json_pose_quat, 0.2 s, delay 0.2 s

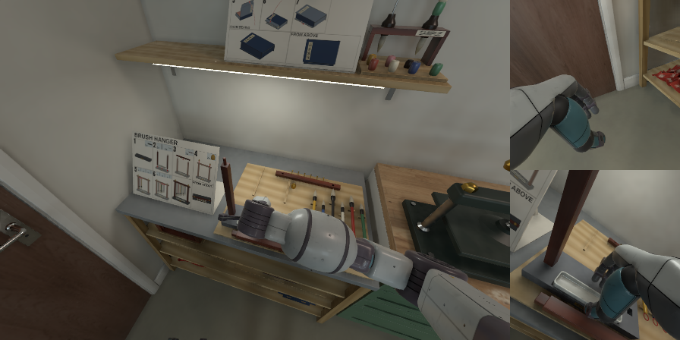R 526 -29 874, 1 -1 -100, 96 -29 2, 45, tips 21 26 153, 30 94 154, 5 89 154. L 215 324 365, 25 1 -97, -25 -97 -7, 40, tips 21 -27 153, 30 -88 154, 6 -88 155. Base. Camera 131 -3 1537, 72 -2 -70, -3 -100 0
{"right": {"position": [0.526, -0.029, 0.874], "rotation": [0.008, 0.803, 0.595, 0.002], "gripper": 0.045, "thumb": [0.021, 0.026, 0.153], "index": [0.030, 0.094, 0.154], "middle": [0.005, 0.089, 0.154]}, "left": {"position": [0.215, 0.324, 0.365], "rotation": [0.020, -0.983, 0.128, -0.127], "gripper": 0.040, "thumb": [0.021, -0.027, 0.153], "index": [0.030, -0.088, 0.154], "middle": [0.006, -0.088, 0.155]}, "base": [0.000, 0.000, 0.000]}

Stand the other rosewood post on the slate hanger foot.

{"right": {"position": [0.497, 0.010, 0.888], "rotation": [-0.007, 0.678, 0.735, 0.007], "gripper": 0.034, "thumb": [0.021, 0.031, 0.153], "index": [0.030, 0.087, 0.154], "middle": [0.005, 0.085, 0.155]}, "left": {"thumb": [0.022, -0.027, 0.153], "index": [0.030, -0.088, 0.155], "middle": [0.006, -0.088, 0.154]}}
